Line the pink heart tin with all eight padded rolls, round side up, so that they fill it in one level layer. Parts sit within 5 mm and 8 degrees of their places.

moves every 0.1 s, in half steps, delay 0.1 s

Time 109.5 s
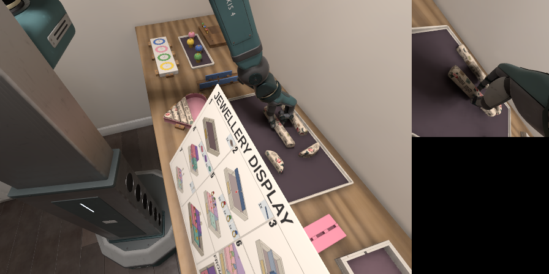C553 R556619352506598480596500528007t515530625i516562626m506544570e481491350

R500452500m500500497
R500462500
R500474500m500500497
R500486500
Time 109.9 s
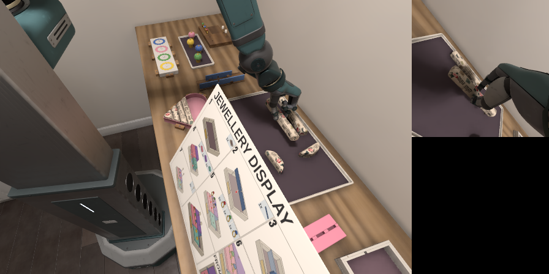C553 R556611352506598480596500528008t515530625i516562626m506544567e479484350

Rm500500497
R500498500
hold
Rm500501498
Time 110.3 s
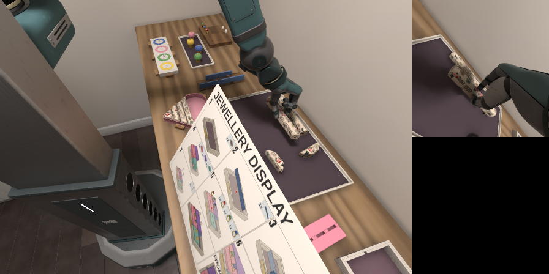C553 R556610352506598480596500528008t515530625i516562626m506544564e479483350

R492496513500498500500
R480486535500494500500
R466474560500488500500
R455466579500484500500
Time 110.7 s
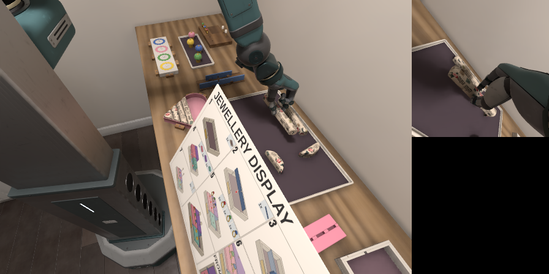C553 R552607359507598480595500532008t515530625i516562626m506545563e478479354

R449462588500482500500
R448462591501482502500
R452464586501482502500
R456468578501484502500
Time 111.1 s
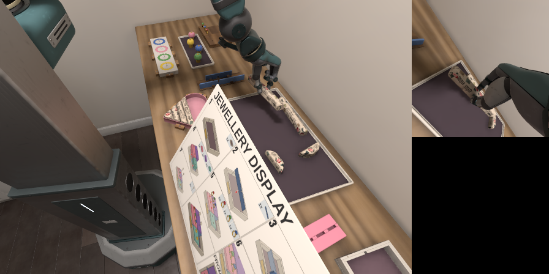C553 R542600377509598481590500544008t515530625i516562626m506545563e472469363

R464474564500486500500
R472482548500490500500
R484488533501494502500
hold
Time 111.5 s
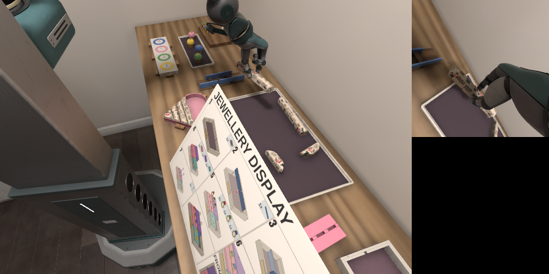C553 R536595387511598482586500551008t515530625i516562626m506545563e469465368

hold
R498500501
hold
B502500495
B508500482
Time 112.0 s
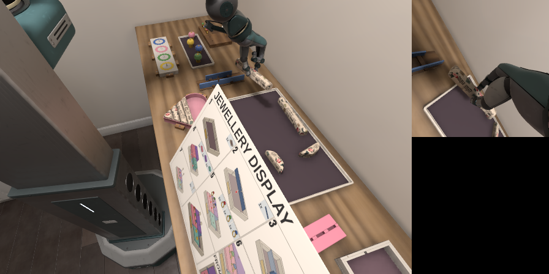C553 R536595387510598482586500551008t515530625i516562626m506545563e469464369

R502500499 B516500464
B523499448
B527498437
R502500499 B529498434
